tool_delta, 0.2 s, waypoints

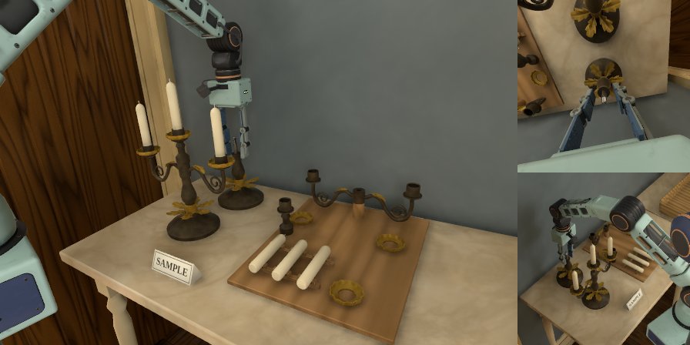R -83 273 880, 0 100 0, -86 -1 50, 42. Camera 428, -3 37 93, 100 8 0

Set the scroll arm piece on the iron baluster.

R501500482500500499500
